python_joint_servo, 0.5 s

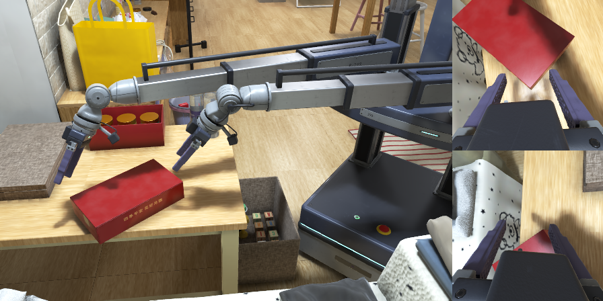R joints 31 232 232 16 -57 17, 929 -635 143, 58 -8 -81, -67 -62 -42, 66. L joints -43 157 181 6 -53 -12, 678 -447 146, 38 -47 -80, -80 -60 -2, 66. Torso joints 303. Camera 1267 220 770, -64 -53 -56, -64 77 0
right.servo_j([0.541, 0.232, 0.232, 0.275, -0.998, 0.304])
right.gripper.move(0.066)
left.servo_j([-0.753, 0.157, 0.181, 0.106, -0.933, -0.209])
left.gripper.move(0.066)
torso.move(0.303)

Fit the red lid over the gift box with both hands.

right.servo_j([0.541, 0.231, 0.231, 0.277, -0.995, 0.303])
left.servo_j([-0.753, 0.156, 0.180, 0.108, -0.930, -0.210])
torso.move(0.244)
